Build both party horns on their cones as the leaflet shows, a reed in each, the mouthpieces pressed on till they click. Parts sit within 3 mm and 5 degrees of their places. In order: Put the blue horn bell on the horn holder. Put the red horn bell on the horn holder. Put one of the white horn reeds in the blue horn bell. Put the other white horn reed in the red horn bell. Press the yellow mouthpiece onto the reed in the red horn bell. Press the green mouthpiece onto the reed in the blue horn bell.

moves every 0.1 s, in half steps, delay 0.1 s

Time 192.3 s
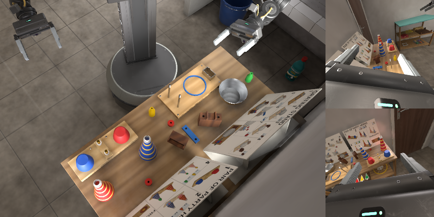C564 R398715402543536417411503455110e329665503 L562714411427514433444543571110e622741507

hold
B500500505
B500500518
L501500502 B500500536
R504498499 B500500552
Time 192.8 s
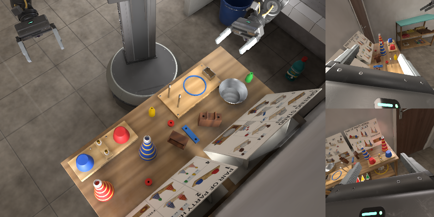C564 R402715399546535419412503452110e330665500 L565714414429514431442544569110e623741510

R506498498 L507500503 B500500563
B500500566
L501500502 B500500565
B500500558
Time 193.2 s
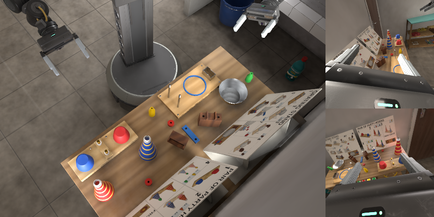C564 R430715388560536428423503437110e339665476 L587714433443514419430543557110e626741536

B500500545
R498500501 B500500529
L498500497
R496500501 L495500496
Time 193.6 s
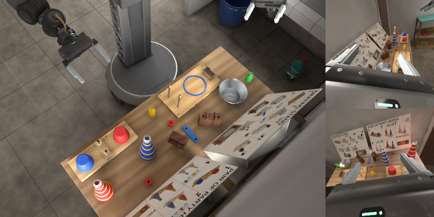C564 R448715384568536436431503428110e349665457 L599714447453514413424543548110e624741557

hold
hold
hold
hold
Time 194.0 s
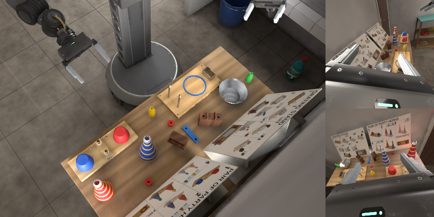C564 R447715384568536436431503428110e349665457 L598714447453514413424543548110e624741557

R500500500
hold
hold
hold
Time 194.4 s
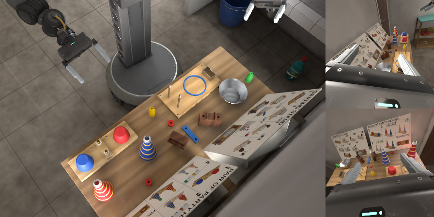C564 R447715384568536436431503428110e349665457 L598714447453514413424543548110e624741557

R502502499500500500495
R504518485507504500500
R509536469516508498486
R522556452525512497500
R536568444530514498490
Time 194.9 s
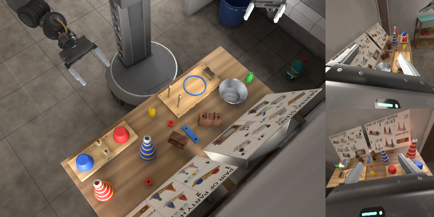C564 R448718381566539436429507430096e350667452 L598714447453514413424544548110e624741557

R545564450528512502500e530580402
R551552458528510504500e532620401
R547540466524510505490e542660405
R537532473519510506500e560680412
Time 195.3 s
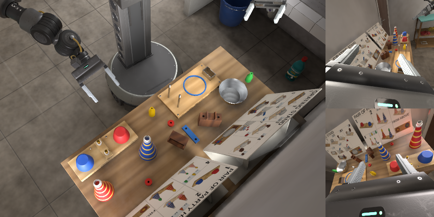C564 R457732370561552440423521439086e356684432 L598714447453514413424543548110e624741557

R534526478517508507500
R536524481516506508500
R542522482514504509489
R548524478515504511500
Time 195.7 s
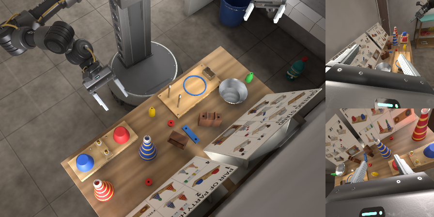C564 R465738365556562445419526447076e370715415 L598714446453514413424543548110e624741557

R557526473518506514500e601496434
R564530469518508519491e593452438
R562528463515512524500e594424442
R557526459512512526500e598420451
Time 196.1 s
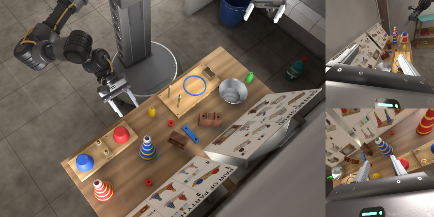C564 R477744359547574452415524454056e390715402 L598714447453514413424543548110e624741557

R549524452510516527500e604426459
R543524444506518528500e614434467
R531520448499518526500e601448479
R518514460497516520500e576464489
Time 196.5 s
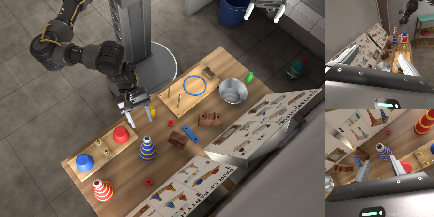C564 R488749348526585454407510465056e412700392 L598714447453514413424543548110e624741557

R510506476498510511500
R500504490
hold
hold
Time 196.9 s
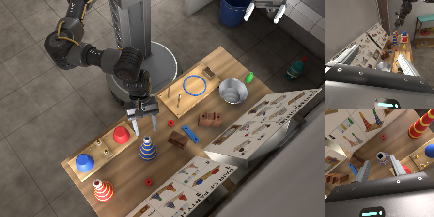C564 R490751342514586451404500472056e423695391 L598714447453514413424543548110e624741556

hold
hold
R504514495e498496501
R503526488498500501497e504498499
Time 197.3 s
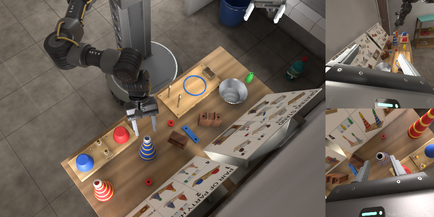C564 R490751342514586451404500472056e423695391 L598714447453514413424543548110e624741557

R503532483e503496500
R504534485e503498500
R505530486e503506500
R505524489499500498497e506506498
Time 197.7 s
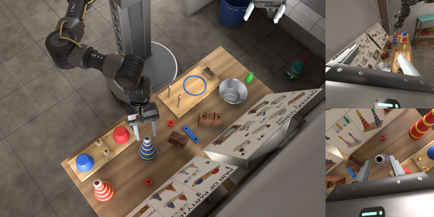C564 R491757339514586451404499472053e424694391 L598714447453514413424543548110e624741557

R503516493e503508498
R500506497500500500497e502506499
Re502500499
R498500501500500500497
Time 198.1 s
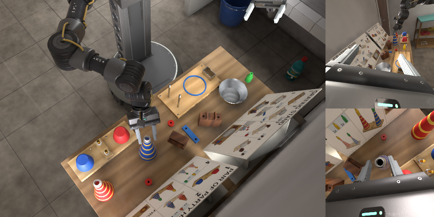C564 R492761337514586450404500472047e425695391 L598714447453514413424543548110e624740557

hold
R500498500500500500497
hold
R500500500500500500497
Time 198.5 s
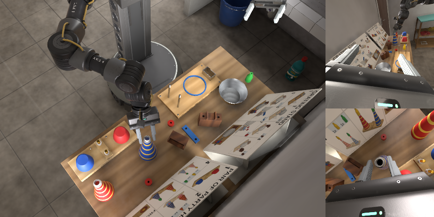C564 R491761337514586450404500472041e425696391 L598714447453514413424543548110e624741557

hold
R500500500500500500497
hold
R498498501500500500497
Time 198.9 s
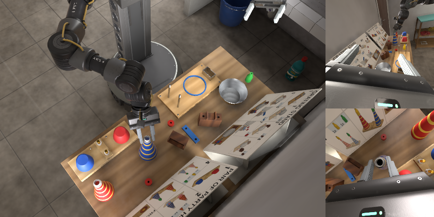C564 R491761337514586450404500472035e425696391 L598714447453514413424543548110e624741557

hold
R500500500500500500497
R500500500
R500500500500500500497
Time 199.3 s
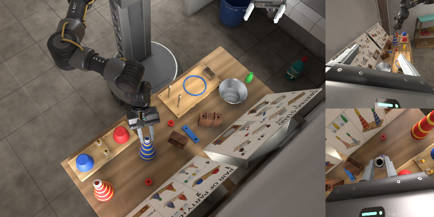C564 R491761337514586450404500472029e425696391 L598714447453514413424543548110e624741557

hold
R500500500500500500497
hold
R501500502500500500497
R500500500500500500497
R500500500500500500497
R500500500500500500497
R498500501500500500497
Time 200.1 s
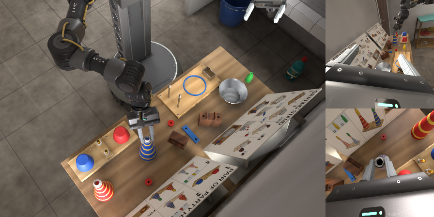C564 R491761337514586450404500472028e425696391 L598714447453514413424543548110e624741557

R498496501500500500497
R500482500500500500497
R500466500500500500497e500472503
R492464499500500500497e495462504
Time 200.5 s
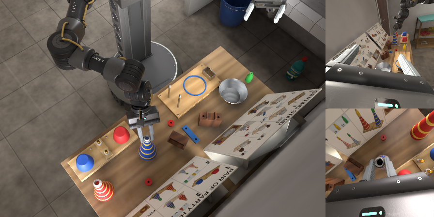C564 R491759337514586450404500472028e425695391 L598714447453514413424543548110e624741557

R479468495500500500497e484468505
R457464489500500500497e461468508
R439458485500500500497e447468512
R424452481500500500497e441472513
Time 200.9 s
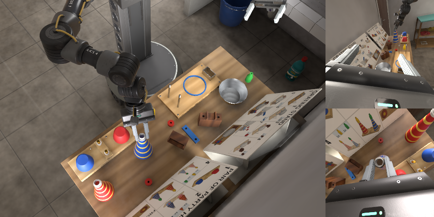C564 R485751336514586450404499472028e421688392 L598714447453514413424543548110e624741557

R417450481500500500497e434470518
R413452479500500500497e432468522
R410458478500500500497
R408468478500500500497
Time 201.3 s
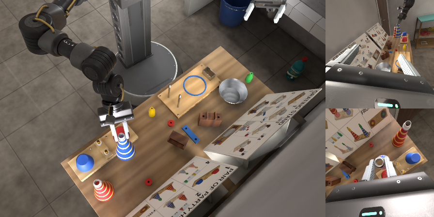C564 R467741332514586450404500472028e407681396 L598714447453514413424543548110e624741557

R405480478500500500497
R401492476500500500497
R404502476500500500497
R406508476500502500497
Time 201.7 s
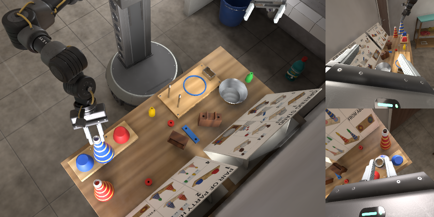C564 R447737327515586450404500472028e393682400 L598714447453514413424543548110e624741557

R413512479500502500497
R431512483
R450510489
R476506495498500501500
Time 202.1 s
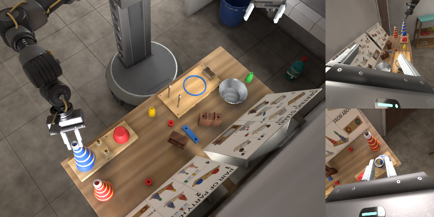C564 R430740323514586451404500472028e384686405 L598714447453514413424543548110e624741557

R493502497
hold
hold
R500516500
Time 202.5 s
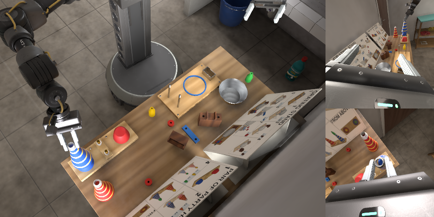C564 R428740323514586450404500472028e383686405 L598714447453514413424543548110e624741557

R498536501
R498550501e494510502
R500552500e496512501
R500542500
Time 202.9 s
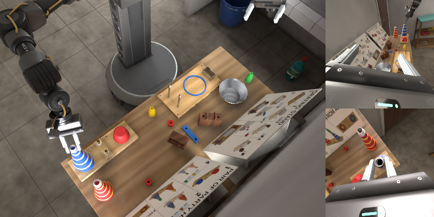C564 R428748323514586450404499473028e382688406 L598714447453514413424543548110e624741557

R500532503
R500524503
R500520500
hold
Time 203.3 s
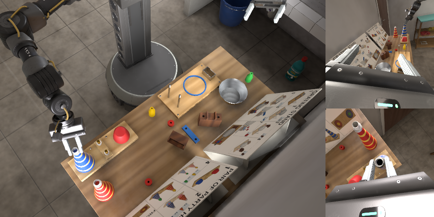C564 R428755323514586450404499472028e382691406 L598714447453514413424543548110e624741557

R500502500
hold
hold
R500500500501500502521
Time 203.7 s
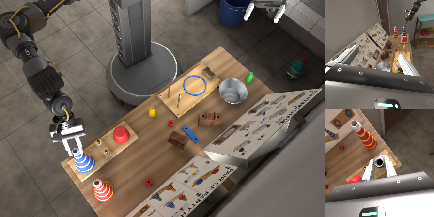C564 R428756323514585450404499472028e381691406 L598714447453514413424543548110e624741557

hold
hold
hold
hold
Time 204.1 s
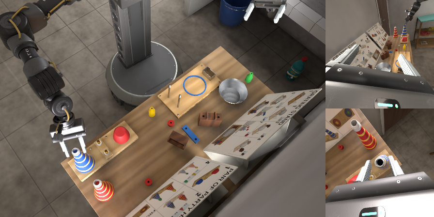C564 R428756323513586450404499472049e382691405 L598714447453514413424543548110e624741557

hold
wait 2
R501482502
R502462499499500498503
R513452488499502498500
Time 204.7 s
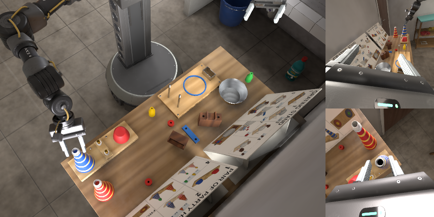C564 R428754323513586450404499472049e382691405 L598714447453514413424543548110e624741557

R526458474497506500506
R546474452494510499500
R564494434493516497500
R570510430493516497500
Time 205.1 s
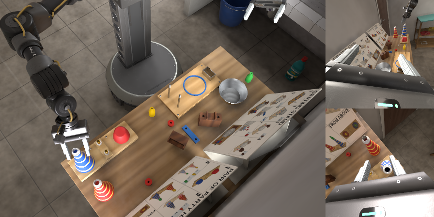C564 R435746315512584447403500478055e389687402 L598714447453514413424544548110e624741557

R565518433492516499500
R550520446493512500500
R536518464494508499500
R517512483
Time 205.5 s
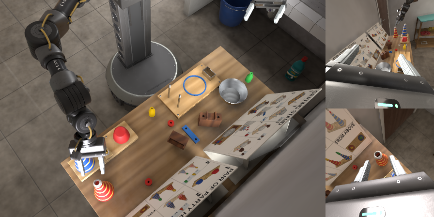C564 R447750302507582443401500488055e408688394 L598714447453514413424543548110e624741557

R504504495497502500500
hold
hold
R500512493
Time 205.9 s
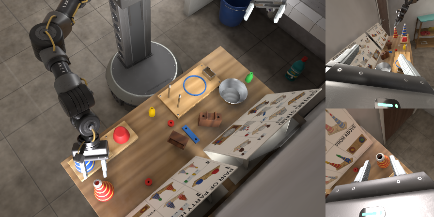C564 R449751301506581441401500489055e412689393 L598714447453514413424543548110e624741557

R501526484500500500497
R502534482
R500534483500500500497
R501530487500500500497
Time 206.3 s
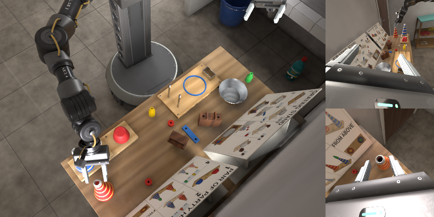C564 R449756298506581442401500489051e415692392 L598714447453514413424543548110e624741557

R502524489500500500497
R500514493498500501497
R500504497498500501497
R498500501500500500497
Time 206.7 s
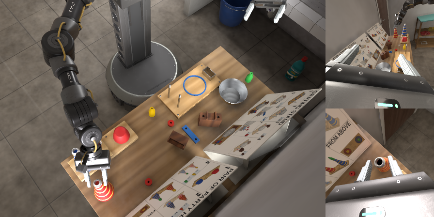C564 R449761296506581441401500489045e419695391 L598714447453514413424543548110e624741557

R498498501500500500497
R500498500500500500497
R500500500500500500497
R501500502500500500497
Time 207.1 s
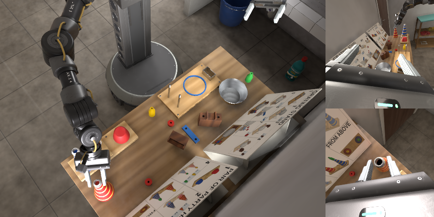C564 R449760296506581442401500489039e418695391 L598714447453514413424543548110e624741557

R500500500500502500497
R500498500500500500497
R500500500500500500497
R500500500500500500497
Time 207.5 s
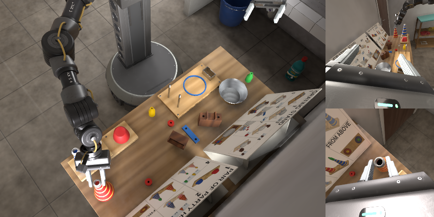C564 R449760296506581442401500489033e419695391 L598714447453514413424543548110e624741557

R500500500500500500497
R498500501500500500497
R498500501500500500497
R500500500500500500497
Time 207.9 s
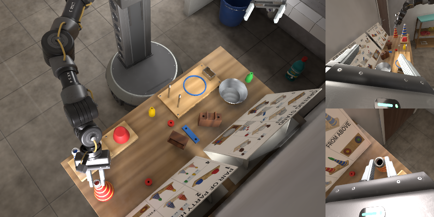C564 R449761296506581442401500489028e418695391 L598714447453514413424543548110e624741557

hold
R500500500500500500497
R500500500500500500497
R500500500500500500497
R500500500500500500497
R500500500500500500497
R500500500500500500497
R500496500500500500497
R500480500500500500497
R500464503499500498497
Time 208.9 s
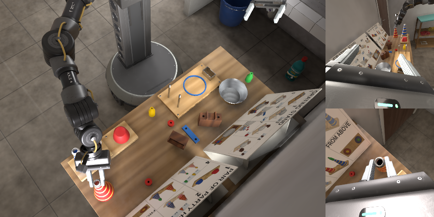C564 R449760296506581442401499489028e419695391 L598714447453514413424543548110e624741557

R502462513499498498497
R504464526500496500497e470472507
R511460546500492500497e454466511
R516452567500488500500
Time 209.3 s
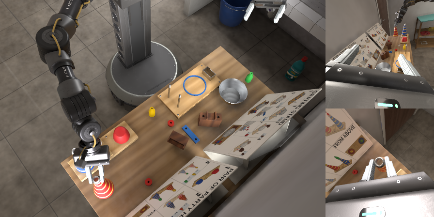C564 R450753298507581441401500488028e415691392 L598714447453514413424543548110e624741557

R519446580500486500500
R520444589503484500500
R522448595503484500500
R523460597503482500500
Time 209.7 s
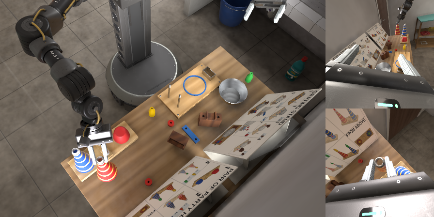C564 R453742314513580442402500478028e401684397 L598714447453514413424543548110e624741557

R526478600500482500497
R525494603500482500500
R524506601503482500500
R521514594503482500497
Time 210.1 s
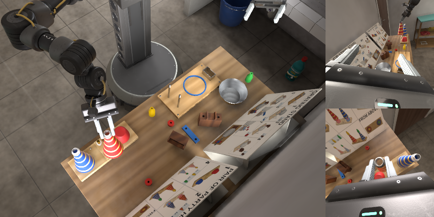C564 R459737336520580443406499466028e391683401 L598714447453514413424543548110e624741557

R518514576500486500497
R514512554500490500497
R508508529503494500497
R503504510503498500497
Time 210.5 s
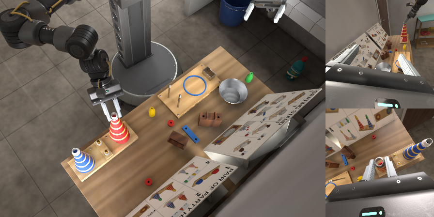C564 R463739352525580446410499457028e387685403 L598714447453514413424543548110e624741557

hold
hold
R500518500500500500497e500500500
R500538500500500500497
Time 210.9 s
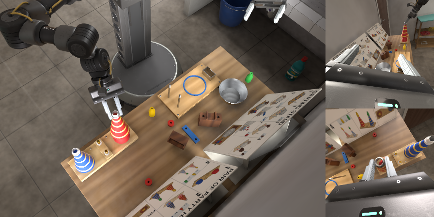C564 R463740353525581447410499456028e387685403 L598714447453514413424543548110e624741557

R500548500500500500497
R497552500
R498544501499500498497
R498534501
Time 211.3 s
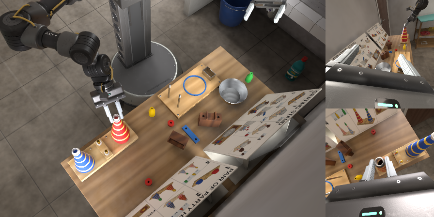C564 R463749353525581447410499456028e387688403 L598714447453514413424543548110e624741557

R500524500
R500518500
R500510500
hold
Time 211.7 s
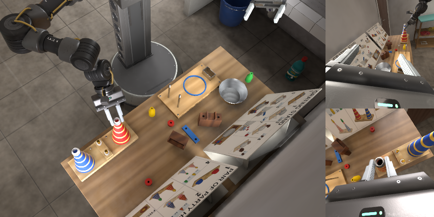C564 R463755353525581447410499456028e386691403 L598714447453514413424543548110e624741557

hold
R501500502500500500520
hold
hold
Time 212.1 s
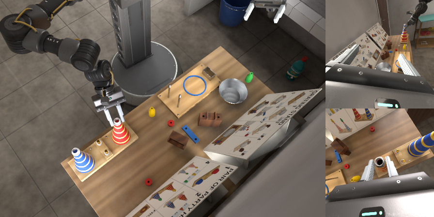C564 R463756353526580446410499456039e386691403 L598714447453514413424543548110e624741557

R500500500
hold
hold
R500482500
R499464498
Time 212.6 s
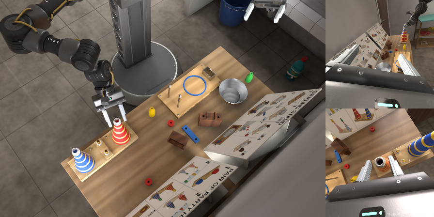C564 R463756353525581447410499456048e386691403 L598714447453514413424543548110e624741557

R495454494501498502497
R488456487504496502497
R474462464507490503500
R458476446507486503497
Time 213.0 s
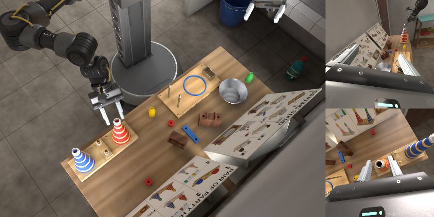C564 R461746351526582449411499454045e386688403 L598714447453514413424543548110e624741557

R454510440507484503500
R457550444508484504497e492514503
R467582457505488504500e499520498
R478598469502492503497
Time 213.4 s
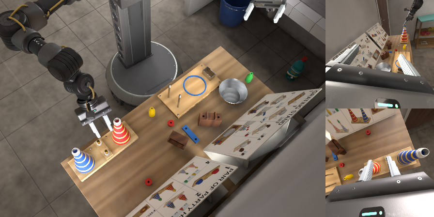C564 R452751339530585457417500444039e383689405 L598714447453514413424543548110e624741557

R485604483501496502500
R490598490500498500500
R493580493500498500500
R495558496
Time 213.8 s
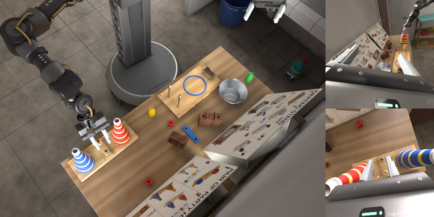C564 R449772335530586459419500441036e384696404 L598714447453514413424543548110e624741557

R500530500
R501510502
hold
hold
